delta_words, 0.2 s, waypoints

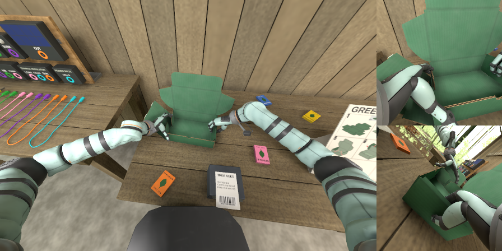R 134 521 363, -16 99 3, -97 -16 20, 9, tips 15 32 102, 18 53 105, 3 54 104. L -81 499 366, 67 74 3, -1 5 -100, 81, tips 13 31 89, 18 -110 90, 3 -111 91. Base. Head 0 44. Camera 558, 0 79 61, 100 0 0

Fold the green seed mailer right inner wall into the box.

R left 1 down 3 tipnear 1 tipright 4 close 9t503527486i499475487m501487493 L down 3 tipnear 1t499500500i493499498m505503502 B500500500
